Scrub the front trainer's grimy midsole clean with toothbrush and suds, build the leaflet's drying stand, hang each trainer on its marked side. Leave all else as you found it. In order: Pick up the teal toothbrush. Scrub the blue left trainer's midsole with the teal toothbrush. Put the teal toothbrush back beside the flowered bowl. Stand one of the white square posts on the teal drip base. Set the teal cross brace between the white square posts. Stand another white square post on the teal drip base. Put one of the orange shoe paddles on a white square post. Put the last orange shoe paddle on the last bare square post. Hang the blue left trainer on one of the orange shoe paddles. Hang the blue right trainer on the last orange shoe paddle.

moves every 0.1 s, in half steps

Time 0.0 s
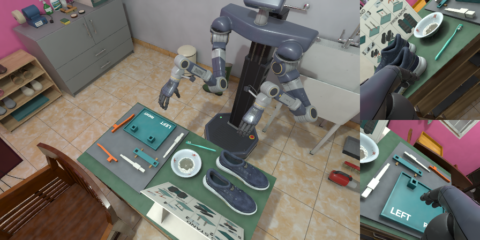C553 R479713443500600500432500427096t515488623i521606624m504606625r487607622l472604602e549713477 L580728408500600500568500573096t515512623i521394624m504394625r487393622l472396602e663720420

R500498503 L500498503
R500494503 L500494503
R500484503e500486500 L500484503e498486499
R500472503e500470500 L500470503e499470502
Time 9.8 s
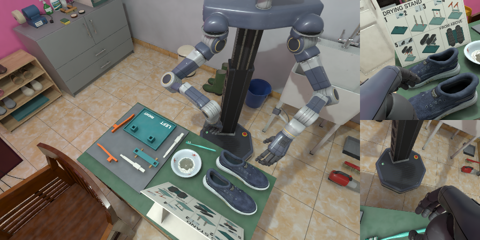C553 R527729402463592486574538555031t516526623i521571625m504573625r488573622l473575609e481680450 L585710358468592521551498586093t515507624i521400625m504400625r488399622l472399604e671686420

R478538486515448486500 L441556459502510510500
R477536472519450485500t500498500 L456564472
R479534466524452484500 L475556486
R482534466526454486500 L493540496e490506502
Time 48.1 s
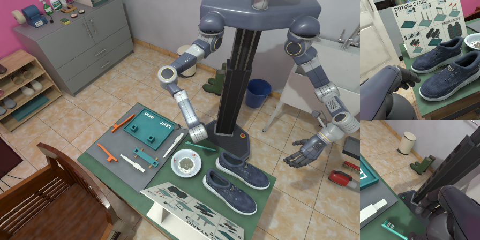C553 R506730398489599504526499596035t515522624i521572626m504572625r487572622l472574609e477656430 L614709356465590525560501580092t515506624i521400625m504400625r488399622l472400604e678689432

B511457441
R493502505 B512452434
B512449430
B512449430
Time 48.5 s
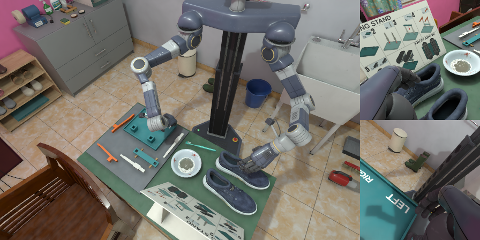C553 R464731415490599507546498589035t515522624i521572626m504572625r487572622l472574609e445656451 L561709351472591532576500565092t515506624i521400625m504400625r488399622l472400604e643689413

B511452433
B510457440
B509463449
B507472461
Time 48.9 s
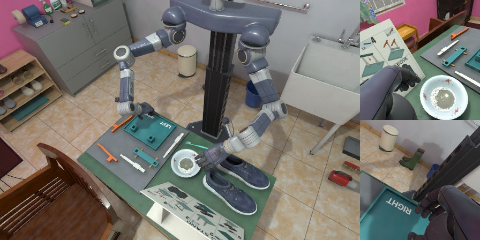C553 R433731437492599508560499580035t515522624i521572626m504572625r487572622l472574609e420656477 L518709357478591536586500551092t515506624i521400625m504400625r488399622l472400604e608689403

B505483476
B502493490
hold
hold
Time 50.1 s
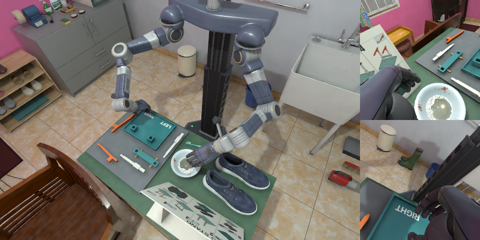C553 R430731440492599508563499578035t515522624i521572626m504572625r487572622l472574609e415656483 L512709358479591537587500549092t515506624i521400625m504400625r488399622l472400604e599689401

R500526503e501526496 L499524502e497524497
R500534503e501536496 L499534502e498534496
R500530500e501534496 L500530503e498532496
R502518501e501522496 L503518503e498520499
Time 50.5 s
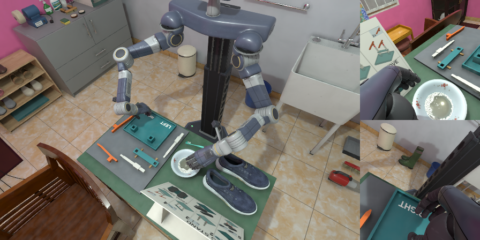C553 R429738440492599508563499578035t515522624i521572626m504572625r487572622l472574609e415663483 L512716358479591537587500549092t515506624i521400625m504400625r488399622l472400604e599696401

hold
hold
hold
hold
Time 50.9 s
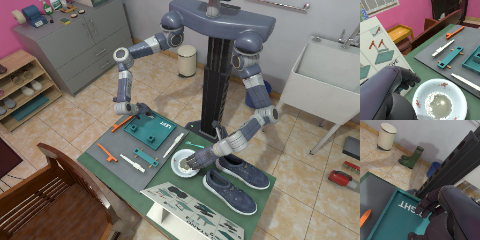C553 R430738440492599508563499578035t515522624i521572626m504572625r487572622l472574609e415664483 L512716358479591537587500549092t515506624i521400625m504400625r488399622l472400604e599696401

L499500502
Rt500499500i500502500
Rt499491501i500511502m500506501r501494497l501498500
R500498503t499479501i501523501m501518502r501480485l503483495
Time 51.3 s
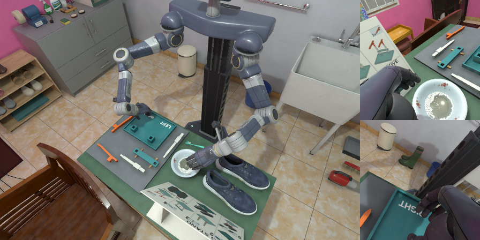C553 R430738440492599508563499578044t515518625i521578627m504575626r488568620l473573609e415664483 L512716358479591537587500549092t515506624i521400625m504400625r488399622l472400604e599696401

Rt500472500i502526500m502528501r502470465l507467477
Rt501474498i502523497m502528499r502475453l506468459
Rr502489462l503484460
Rt500493498l500497473
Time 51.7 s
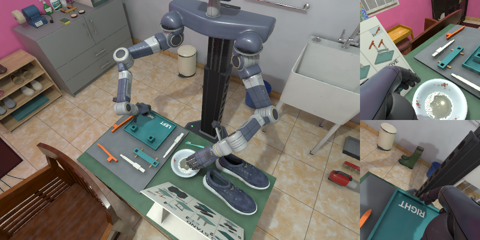C553 R429738440492599508563499578096t515489623i523605625m506605626r490539570l479538567e415664483 L512716358479591537587500549092t515506624i521400625m504400625r488399622l472400604e599696401

Rl500500492
Rr500501497l500500496
hold
Rl501500498 Lt500502500i501498500m500499500r500508501l500502501
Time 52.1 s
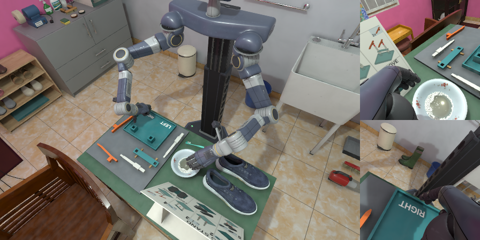C553 R429738440492599508563499578096t515488623i523606624m506606625r490541566l478539560e415664483 L512716358479591537587500549092t515506624i521400625m504400625r488399622l472400604e599696401

Rl501500499 Lt500504500i502496500m501497500r500534493l502522505
Lt500505499i502495499m502495500r502558467l506551494
Li502497499m502495500r502549449l507559467
Lr502525457l504538454
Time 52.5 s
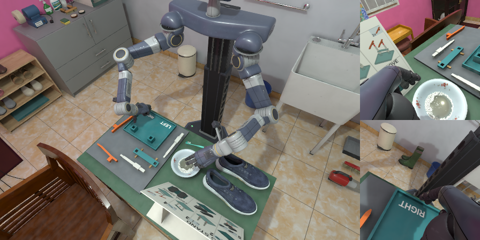C553 R429738440492599508563499578096t515488623i523606624m506606625r490541566l479539560e415664483 L512716358479591537587500549096t515512623i523396625m506395626r490459582l478459588e599696401

Lr501505478l501512464
Ll500499486
Rt500501500i500499500m500499500 Lt500497501i501500500r500500494l501498494
R502496501500504500500t500509501i500491501m500491500 L495502509499506502500t500489501i500508500m500509500l501499496
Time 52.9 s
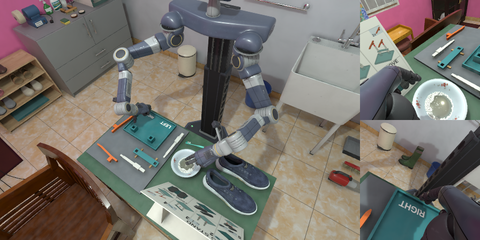C553 R430738440492599508563499578096t515488623i523604625m506605625r490541566l479539560e415664483 L512716358479591537588500548096t515511624i524398625m506394626r490460568l479461561e599696401

R502494501498512499500t500513501i500487501m500488500 L483510520497516500500t500489501i500511500m500512500
R500492503498516499500t500514501i500486500m500488500 L463518534494528500500t500488500i500510499m500511499r500500499
R499492502498516499500i500488500m500488500 L444524549492540501500t500489500i500510500m500511500
R499488502497524497500i500488500m500488500 L433526561490548499500t500488500i500512500m500512500
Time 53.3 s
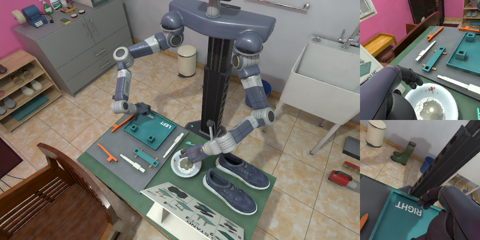C553 R430737440494599508572499569069t515504626i523587625m506590625r490541566l479539560e414664486 L503721367488592537597502525069t515495624i524412625m506409625r490460566l479461559e594697399

R500484500494534498500i500487500m500488500 L428526567490550499500t500493500i500512500m500512500e448488471
R500480497494544498500t500502498i500488500m500488500 L427526569489552501500t500495500i500504500m500510500e443486471
R498476496495552496500t500509500i500489500m500488500 L428528567489552501500t500496500i500503500m500505500e433486473
R498476490494556495500t500512500i500495500m500495500 L432532563490552502500m500503500e428486476
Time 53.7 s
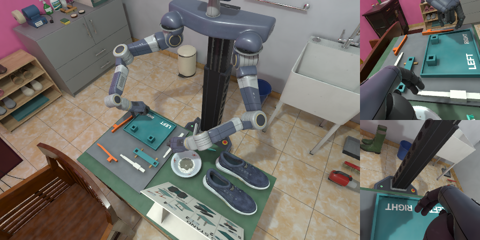C553 R429732439499600506592499540049t515509625i523572625m506574625r490541566l479539560e412665494 L487727381502595531599503485052t515488624i524420625m506421625r490460566l479461559e581694393

R498476487494556495500t500512500i500496500m500495500e494504543 L439538558490552502500t500496500
R498478485494556495500t500511500m500497500e496504544 L451542547490550502500t500496500i500503500m500503500
R497478482494556495500t500502500i500497500e497506543 L467546535490548502500t500488499i499507500m500507499r500500498l500500498
R500478479494556495500t501513497i500492498m500491497r500500498l500501498e500512540 L482542524492540501500t499500500i500500499m501500500r501500500l500500501
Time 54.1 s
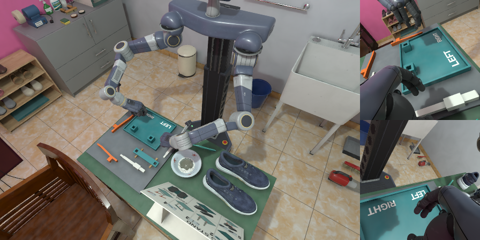C553 R428727434504600501600496497036t515519625i523569625m506571625r490541566l479539560e411666504 L478738390512597522586501449040t515480624i523425625m506425625r490460565l479461559e566691391

R497480476495556496500t500502500i500499500m500499500r500499500l500501500e501508538 L492532512494528500500t500502500i500498500m500498500r500500501l500500501
R498482472495556496500t501514497i500496499m500494498r500500499l500500499 L499520504497516500500r500500501l500500501
R498482469494556495500t499498501i500505501m500504501r500500501l500500501
R496484465494556495500m500503501 L503500500499500502500t500501500
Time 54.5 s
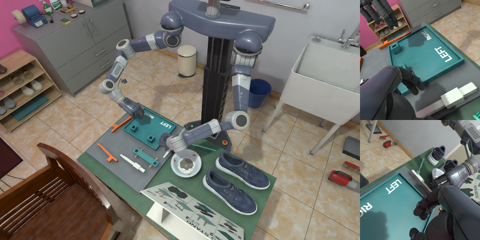C553 R427724427507600495589492456025t515528623i523567625m506567624r490540565l479539559e412669512 L477741391514597518580500440047t515484624i524422625m506422625r490460566l478461560e560690391

R496484462495556496500e504508525
R497486458495556496500e501500520
R496490454495556496500e501500514
R495492451495556493500e500498506
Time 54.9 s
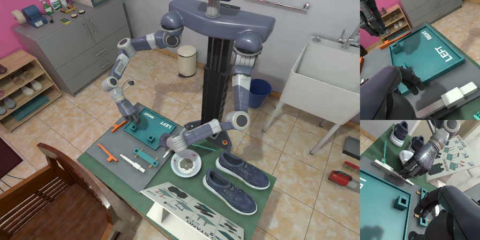C553 R426721417507599489562487423031t515524624i523570625m506570625r490540566l479539560e413669517 L477741391513597518581500441048t515484624i524422625m506422625r490460566l478461560e561691391

R494492447495558493500
R492496442495558496500
R493500438497556495500
R494502434497554495500e487464457
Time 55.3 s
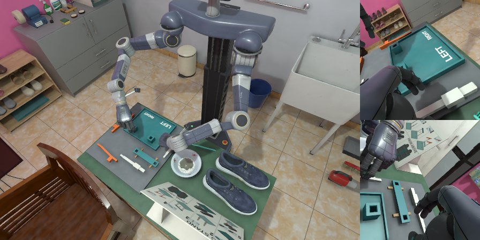C553 R423721404507598484523483404031t515524624i523570625m506570625r490540566l479539560e412667515 L477741391513597518581500441048t515484624i524422625m506422625r490460566l478461560e561690391

R494506431497554495500e489462443
R494510428498554493500e500496436
R492518421498556490500e510522429
R490528417498556490500
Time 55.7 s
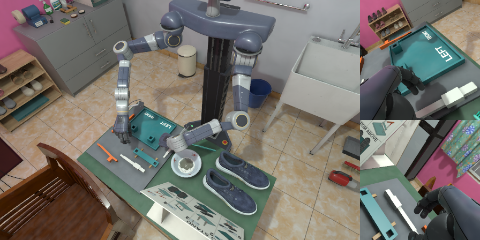C553 R421724387506598480481481404032t515524624i523570625m506570625r490540566l479539560e411665501 L477741391513597518581500441048t515484624i524422625m506422625r490460566l478461560e561690391

R487540414499556489500
R489552421501550487500
R492564437501542487500
R495564461502530489500e537536442
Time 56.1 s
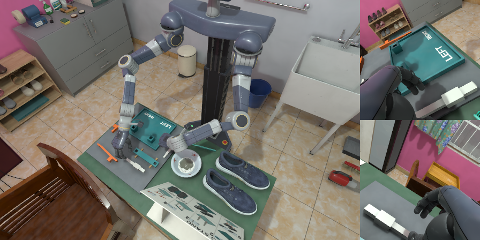C553 R419736371510597478448486416032t515524624i523570625m506570625r490540566l479539560e419675484 L477741390513597518581500441048t515484624i524422625m506422625r490460566l478461560e561690391

R496552483501518493500e525522466 L503498503
R498530496500508497500
R500512503
R503502503500500500500
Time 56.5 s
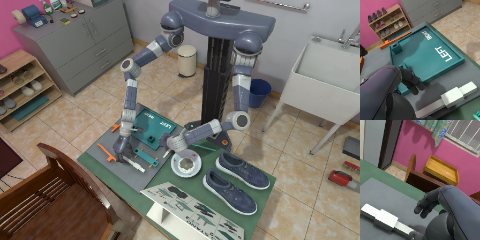C553 R418742369512597477443488419032t515524624i523570625m506570625r490540566l479539560e422679480 L477741391513597518581500441048t515484624i524422625m506422625r490460566l478461560e561691391

hold
R502498501
hold
R502506501
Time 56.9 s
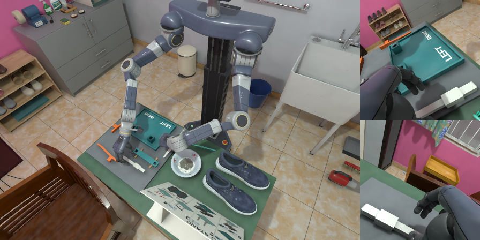C553 R418742369512597478443488419032t515524624i523570625m506570625r490540566l479539560e422679480 L477741391513597518581500441048t515484624i524422625m506422625r490460566l478461560e561691391

R502522501
R502526504
R502514504
hold
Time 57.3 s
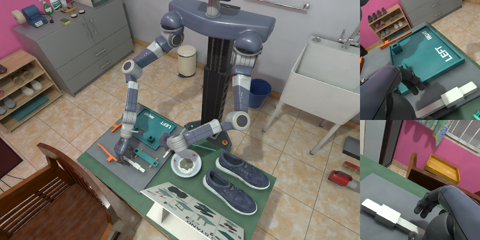C553 R418746369512597478443488419032t515524624i523570625m506570625r490540566l479539560e423681480 L477741391513597518581500441048t515484624i524422625m506422625r490460566l478461560e561691391

R502498501
hold
R502506501t500505500i500495500m500495500
R502520501
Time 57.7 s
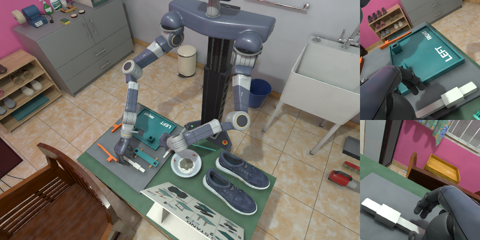C553 R418747369512597478443488419027t515526624i523568625m506568625r490540566l479539560e423681479 L477741391513597518581500441048t515484624i524422625m506422625r490460566l478461560e561691391

R503530503i500495500m500495500
R503528503t500504500i500495500m500495500
R500518503t500503500i500495500m500495500
R500506503t500503500i500495500m500495500
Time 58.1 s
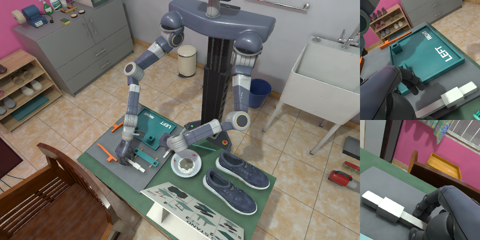C553 R418752369512597478443488419017t515530624i523562625m506562625r490540566l479539560e425684479 L477741391513597518581500441048t515484624i524422625m506422625r490460566l478461560e561691391

Rt500503500i500495500m500495500
R502502501t500504500i500495500m500495500
Rt500504500i500494500m500495500
Rt500501500i500499500m500499500
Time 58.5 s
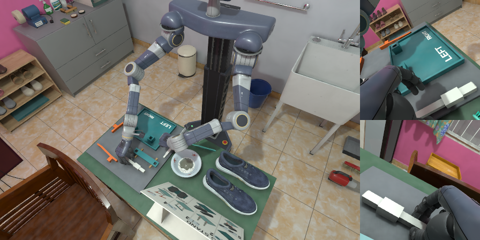C553 R418752369512597477443488419011t515531625i524558626m506557626r490540566l479539560e425684478 L477741391513597518581500441048t515484624i524422625m506422625r490460566l478461560e561690391

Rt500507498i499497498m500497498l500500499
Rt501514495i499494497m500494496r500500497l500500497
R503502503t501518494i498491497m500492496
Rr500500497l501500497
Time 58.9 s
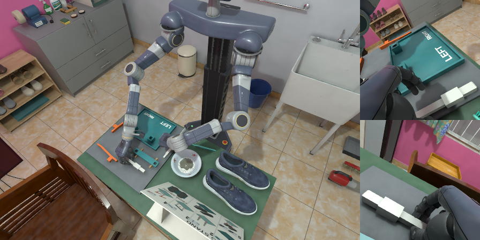C553 R418753370512597478443488419009t516533624i524557626m507557625r490540563l479539557e425684478 L477741391513597518581500441048t515484624i524422625m506422625r490460566l478461560e561691391

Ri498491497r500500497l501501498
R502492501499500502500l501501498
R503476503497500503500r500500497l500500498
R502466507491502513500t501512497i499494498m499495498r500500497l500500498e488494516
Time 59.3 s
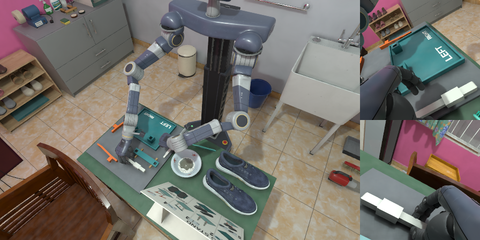C553 R418750369509597476443485419009t515533624i523557625m507557625r491540560l479540554e425684479 L477741390513597518581500441048t515484624i524422625m506422625r490460566l478461560e561691391

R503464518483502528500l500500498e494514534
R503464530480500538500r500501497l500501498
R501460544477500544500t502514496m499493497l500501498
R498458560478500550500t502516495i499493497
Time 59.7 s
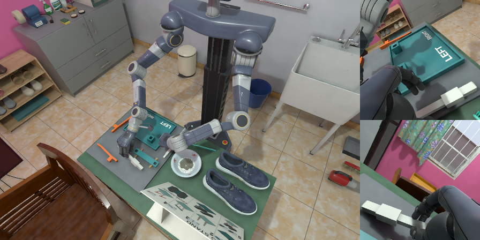C553 R417741377481590462452457424009t515533624i523557626m506557625r491541557l478541552e426692491 L477741391513597518581500441048t515484624i524422625m506422625r490460566l478461560e561690391

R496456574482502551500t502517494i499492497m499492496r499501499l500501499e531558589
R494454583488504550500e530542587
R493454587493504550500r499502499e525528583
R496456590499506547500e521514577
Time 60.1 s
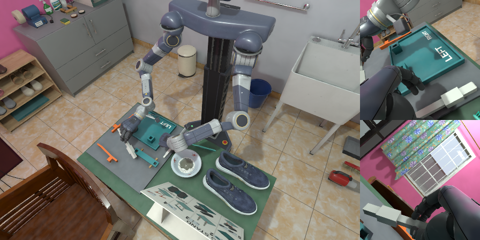C553 R414730394448573456470436429009t515533624i524557625m506557625r490542556l478542551e432702511 L477741391513597518581500441048t515484624i524422625m506422625r490460566l478461560e561690391

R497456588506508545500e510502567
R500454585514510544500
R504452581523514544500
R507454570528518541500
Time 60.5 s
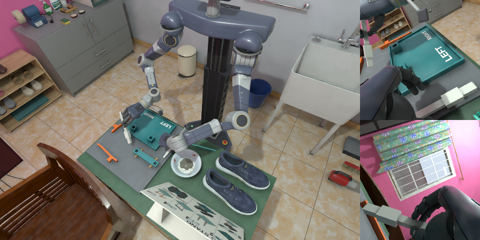C553 R414719413423556469485438423009t515533624i524557625m506557625r490543556l478542551e434701524 L477741391513597518581500441048t515484624i524422625m506422625r490460566l478461560e561691391

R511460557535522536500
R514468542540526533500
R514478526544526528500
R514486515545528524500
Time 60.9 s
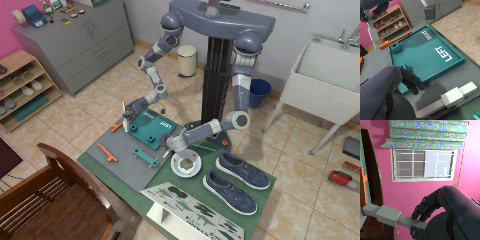C553 R415712422409542500482459411009t515533624i524557625m506557625r490543556l478542551e434702519 L477741391513597518581500441048t515484624i524422625m506422625r490460566l478461560e561690391

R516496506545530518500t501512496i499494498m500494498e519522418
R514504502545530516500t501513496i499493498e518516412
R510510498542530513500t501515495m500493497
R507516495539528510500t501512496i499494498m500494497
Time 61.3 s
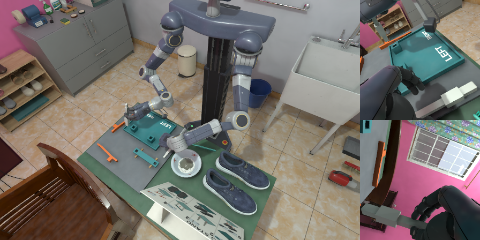C553 R418713423409527532463487408009t515533624i524557626m506557626r490543556l478542551e438706501 L477741391513597518581500441048t515484624i524422625m506422625r490460566l478461560e561690391

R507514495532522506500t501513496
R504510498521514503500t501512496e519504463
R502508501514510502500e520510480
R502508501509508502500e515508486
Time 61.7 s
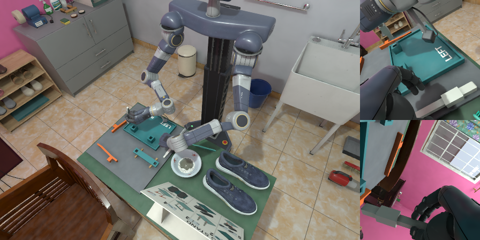C553 R418715423413518546453501412009t515533624i524557626m506557626r490543556l478542551e442707492 L477741391513597518581500441048t515484624i524422625m506422625r490460566l478461560e561691391

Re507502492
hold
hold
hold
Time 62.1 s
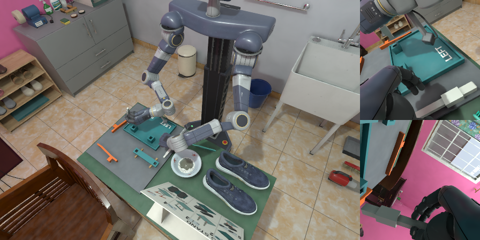C553 R418716422413518547453501412009t515533624i524557625m506557626r490543556l478542551e443708491 L477741391513597518581500441048t515484624i524422625m506422625r490460566l478461560e561690391

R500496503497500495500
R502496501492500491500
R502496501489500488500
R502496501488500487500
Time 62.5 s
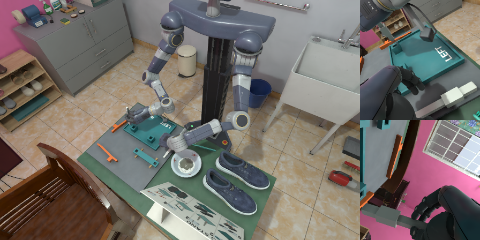C553 R418716422415527545453499412009t515533624i524557625m506557625r490543556l478542551e443708492 L477741391513597518581500441048t515484624i524422625m506422625r490460566l478461560e561690391

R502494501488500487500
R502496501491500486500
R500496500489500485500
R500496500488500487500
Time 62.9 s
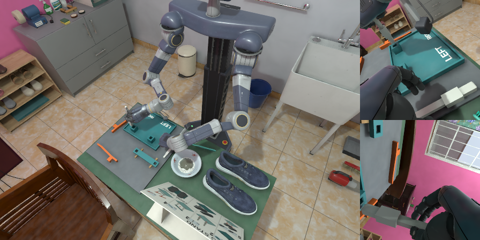C553 R418715422419540542452497412009t515533624i524557625m506557625r490543556l478542551e444709493 L477741391513597518581500441048t515484624i524422625m506422625r490460566l478461560e561690391

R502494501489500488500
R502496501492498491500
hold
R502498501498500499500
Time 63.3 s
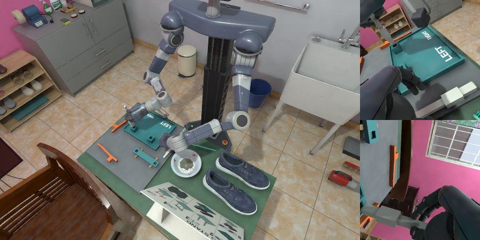C553 R418715422421546540453495412009t515533624i524557625m506557625r490543556l478542551e445710495 L477741391513597518581500441048t515484624i524422625m506422625r490460566l478461560e561690391

hold
hold
R503506503498500499500
R502512504
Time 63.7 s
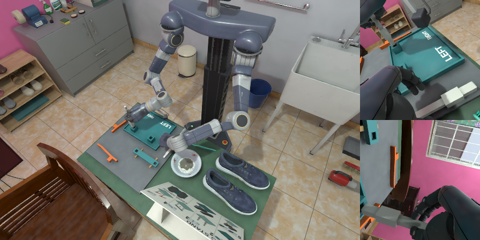C553 R419716422421547540453495412009t515533624i524557625m506557625r490543556l478542551e445710495 L477741391513597518581500441048t515484624i524422625m506422625r490460566l478461560e561690391

R500518503
R502518501
R502512501
hold
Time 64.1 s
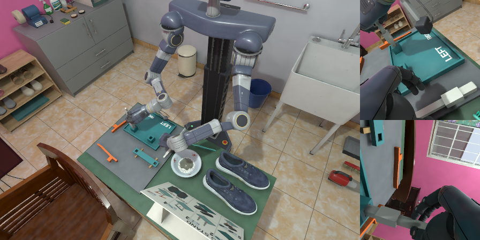C553 R419719422421547540453495412009t515533624i524557625m506557625r490543556l478542551e446711496 L477741391513597518581500441048t515484624i524422625m506422625r490460566l478461560e561690391

hold
hold
R502512501
R502526501
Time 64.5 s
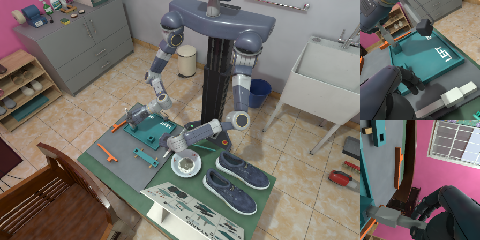C553 R419722422421547540452495412009t515533624i524557625m506557625r490543556l478542551e447711496 L477741391513597518581500441048t515484624i524422625m506422625r490460566l478461560e561690391

R500528503
R502522501
R503514503
Rt502512497i498494498
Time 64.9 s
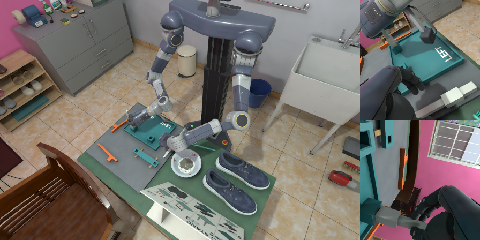C553 R419725422421547540453494412009t514533624i524557625m506557625r490543556l478542551e448712498 L477741391513597518581500441048t515484624i524422625m506422625r490460566l478461560e561690391

R500502503t503514496i498493498
Rt504516495i498493497m500493496
Rt503513496i499494497m500494497 L502498501
R502502501t501504499i500498499m500498499 L514490496
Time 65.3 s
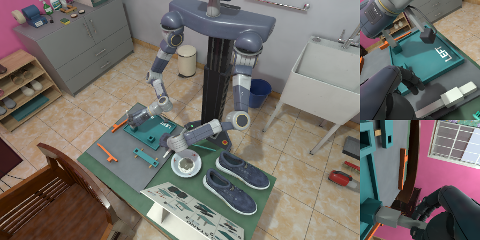C553 R419725422421547540453495412009t515533624i523557625m507557625r490543556l478542551e448712498 L477741390513597518581500441048t515484624i524422625m506422625r490460566l478461560e561690391

Rt500499500i500501500m500501500 L531478492
R503500500t500498500i500502500m499502500 L549466487
Rt500497500i500504500m500503500 L561456482
R504496501t501496500i500505500m500504500 L571450477
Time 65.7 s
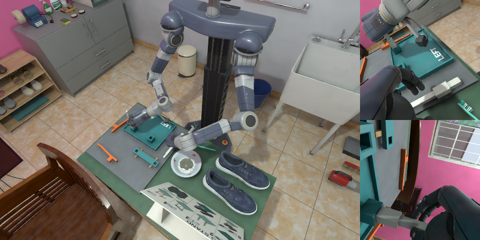C553 R419726421421547540452495412015t514530624i524560625m506560625r490543556l478542551e448712497 L488733387513598518581500441048t515484624i524422625m506422625r490460566l478461560e569691390

R506494500t501489500i500513500m500513500r500498504l501498502 L576448477e555486492
R515488495t501485500i500518500m500518500r500499504l500499503 L575446478
R528482490t500489500r500498507l501498506e492490469 L575446478
R542474476i500508500 L575446475
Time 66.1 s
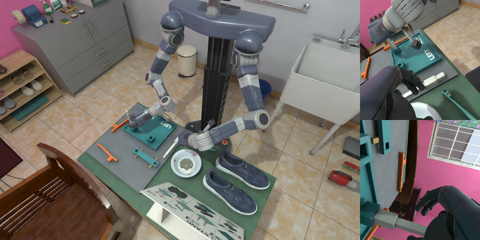C553 R423723419421547540453495412046t515516624i524577625m506577625r490541562l478540556e448711494 L505721381513598518581500441048t515484624i524422625m506422625r490460566l478461560e582688389

R550472461498500499500r500500504l500499502 L574448477
R549480444492502485500r500500502l500500502 L569450478
R542490431484504470500r500500502 L564456482e537476495
R533502420477504459500 L547466486e534468492
